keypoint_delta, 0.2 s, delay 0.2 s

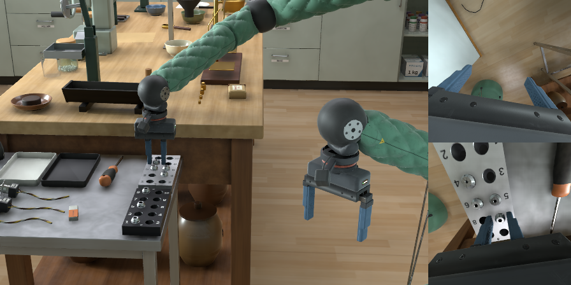R -170 760 1689, 0 100 0, -100 0 7, 29. L 228 622 1081, 0 100 0, -73 0 69, 110. Camera 797, 0 39 92, 100 1 0

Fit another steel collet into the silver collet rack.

R497466467 L501499500
